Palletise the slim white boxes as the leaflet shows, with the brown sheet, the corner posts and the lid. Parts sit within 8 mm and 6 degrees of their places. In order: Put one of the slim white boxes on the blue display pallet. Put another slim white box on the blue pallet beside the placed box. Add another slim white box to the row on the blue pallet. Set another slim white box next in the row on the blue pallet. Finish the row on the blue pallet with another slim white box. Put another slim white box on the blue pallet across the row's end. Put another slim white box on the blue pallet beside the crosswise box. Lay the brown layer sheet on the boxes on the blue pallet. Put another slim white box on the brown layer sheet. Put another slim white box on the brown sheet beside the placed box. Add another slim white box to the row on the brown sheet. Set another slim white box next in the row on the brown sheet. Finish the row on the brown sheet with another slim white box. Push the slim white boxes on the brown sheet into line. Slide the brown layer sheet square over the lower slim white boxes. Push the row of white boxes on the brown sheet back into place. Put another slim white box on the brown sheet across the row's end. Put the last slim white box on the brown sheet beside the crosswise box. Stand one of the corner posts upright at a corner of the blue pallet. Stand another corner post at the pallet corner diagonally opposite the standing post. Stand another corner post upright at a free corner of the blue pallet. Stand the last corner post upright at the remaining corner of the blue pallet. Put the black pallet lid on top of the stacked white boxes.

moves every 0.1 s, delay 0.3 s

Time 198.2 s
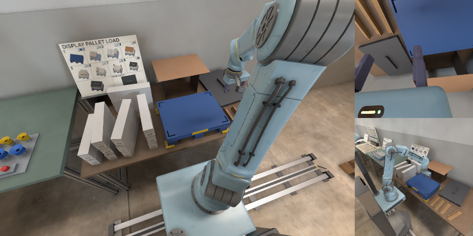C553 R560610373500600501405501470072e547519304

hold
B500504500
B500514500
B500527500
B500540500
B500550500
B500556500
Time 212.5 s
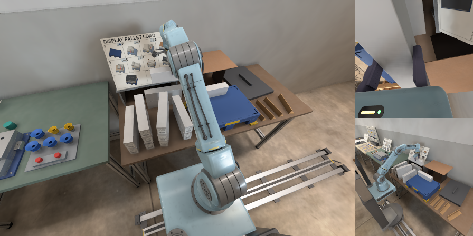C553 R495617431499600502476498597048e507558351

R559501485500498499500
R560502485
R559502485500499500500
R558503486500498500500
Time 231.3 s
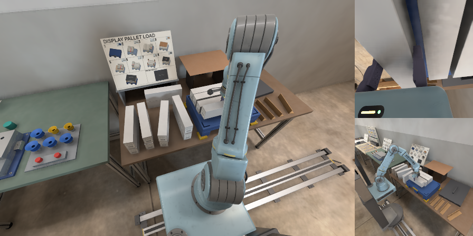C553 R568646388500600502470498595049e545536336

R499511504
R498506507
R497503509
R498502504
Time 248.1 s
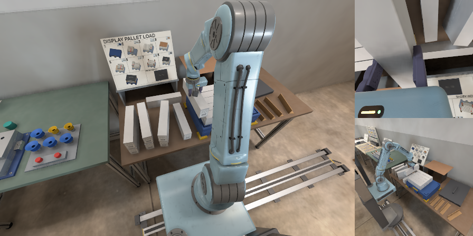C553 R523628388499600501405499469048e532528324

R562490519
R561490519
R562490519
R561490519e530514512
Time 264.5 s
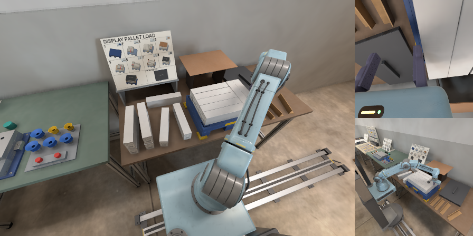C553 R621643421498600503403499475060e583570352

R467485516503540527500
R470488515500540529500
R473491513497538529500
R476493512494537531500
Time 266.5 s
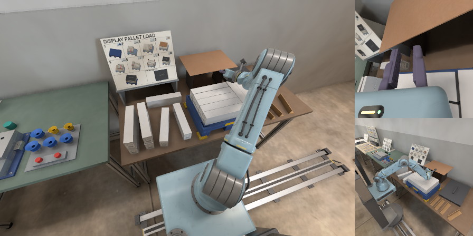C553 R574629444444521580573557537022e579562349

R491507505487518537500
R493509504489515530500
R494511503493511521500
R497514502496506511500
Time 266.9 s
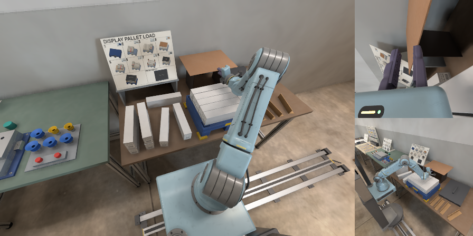C553 R569631447460511591530595502022e576563351

R499513501499502504500
hold
R500501500500500500500
hold
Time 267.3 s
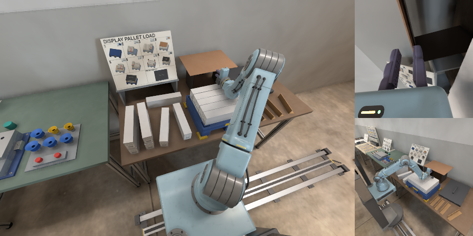C553 R567636448469511595503599490022e574564353

hold
R497500510
R494500520
R493500523
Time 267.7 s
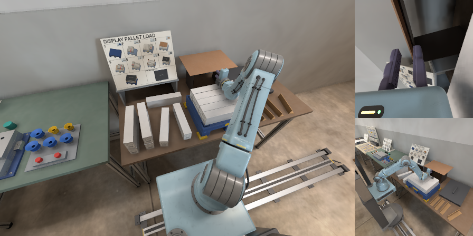C553 R567637448469510595502599490022e574566354

R494499520500501500490
R497498511
R499498504501500500482
R500497500
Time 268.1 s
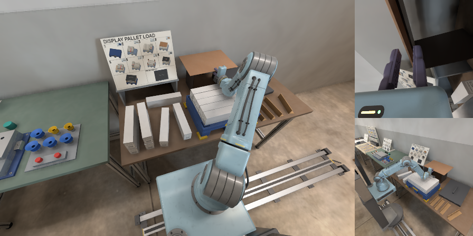C553 R565637456469510595502599490021e572569357

hold
R500501499
hold
hold
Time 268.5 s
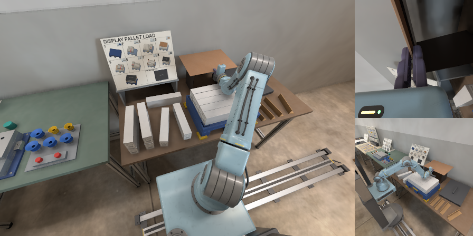C553 R564635458470509595502600492004e571570358

R500500499499500500500
R500498499501500500500
R500496500502500501500
R501496500502500501500
R500495500503500501500
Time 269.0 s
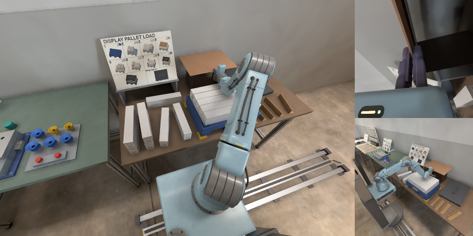C553 R564635458470508595502600492003e571570357

R500493500503500501500
R500490500503500501500
R501487499503500501500
R501484495
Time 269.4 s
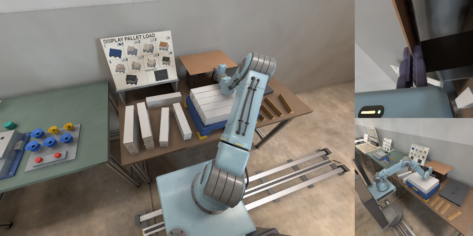C553 R564633458470503595501600497002e572570357

R503484488
R507490472
R510498457
R513503447
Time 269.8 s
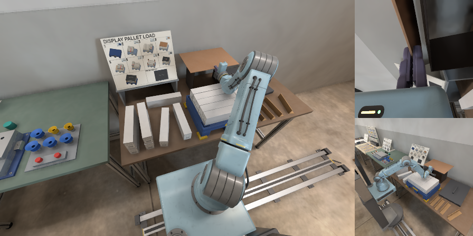C553 R564628457470500595499600500002e572567355

R514507443
R515508440
R514508441e524491477
R514508441e526494476
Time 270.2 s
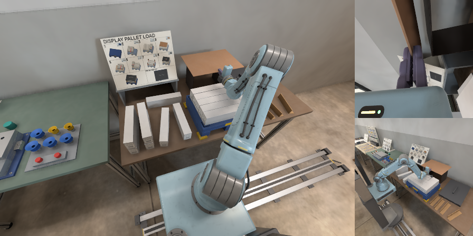C553 R569626440470500595500600500002e576558348

R515508440e527496475
R514508440e528498474
R514508440e530501472
R515509440e532503470
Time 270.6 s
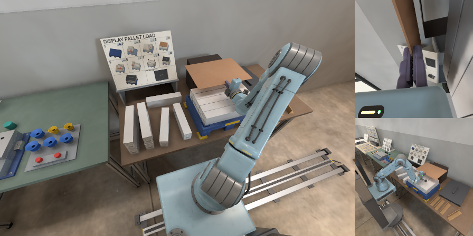C553 R575630414470500595500600500002e586554338

R514510443e533507469
R511515455
R508521467
R504525483
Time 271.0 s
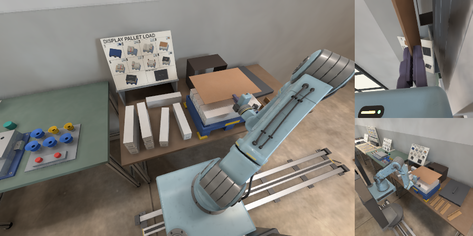C553 R582633388470500595500600500002e599553326

R502523494
R500514500
hold
hold
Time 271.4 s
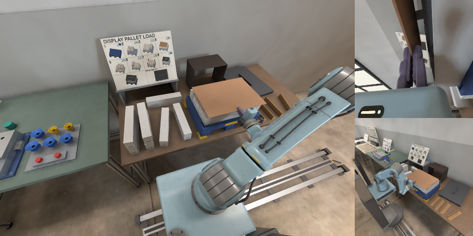C553 R586641373470500595500600500002e611561319

hold
R500505500501500500500
R500509501
R501507501501500500500
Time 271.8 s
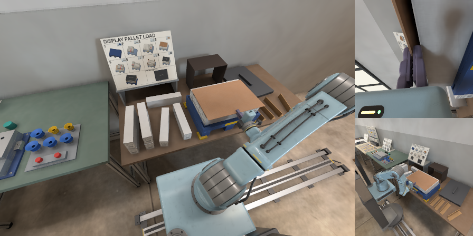C553 R586645373470500595500600500002e613565320

hold
hold
R500501500
R500501500500500500510
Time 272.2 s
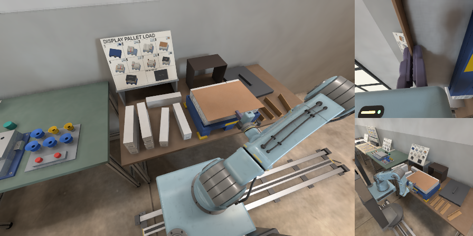C553 R586648373469499595500600501002e615568320

R500501500500500500508
R500502500
hold
hold
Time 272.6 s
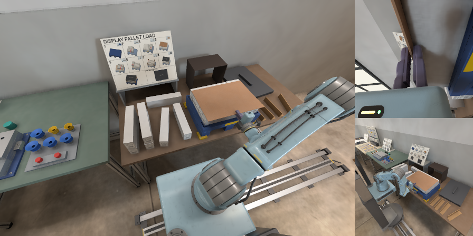C553 R586648373470499595500600501006e615569320

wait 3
R502500492
R505499483
R506494481500497499500
R505488483499493497500
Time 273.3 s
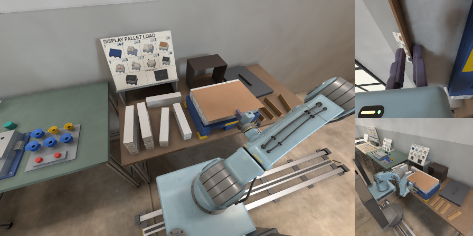C553 R586648373470499595500600501014e615569320

R506482479496482491500
R508478472492471484540
R509482473487466477540
R508488479483466472540
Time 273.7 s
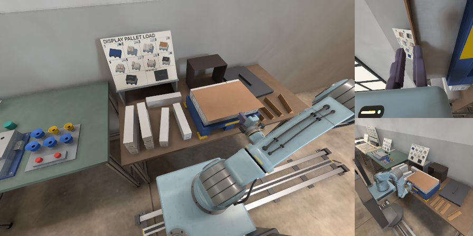C553 R588646366465500594502600501014e616565314

R507494486480469469540
R507498491479471466528e450467512
R507502497480472464500
R508505503481473462500
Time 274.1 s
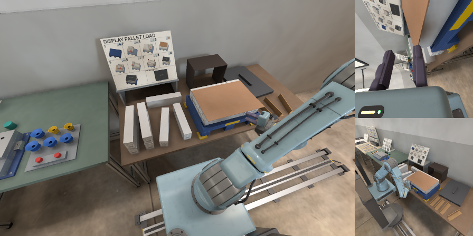C553 R592638355432531567535593492039e602546311

R507508511484475462500
R506510518487475462500e458491519
R504514526492475464500e464497520
R502518534497476467500e465504526
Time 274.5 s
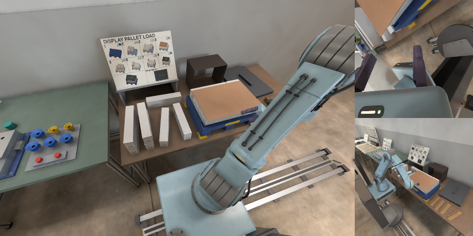C553 R595639353444579523581559493067e580534317

R499518530500483477500
R498514521501491488500
R497509515500496494500
R495504515
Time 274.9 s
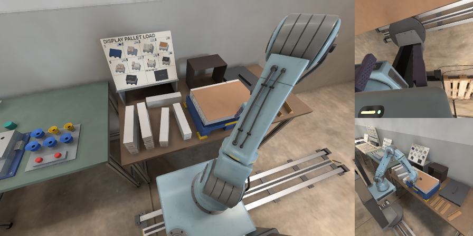C553 R597645364489599501597511522067e564533326

R495500514
R497500511
R497501508
hold
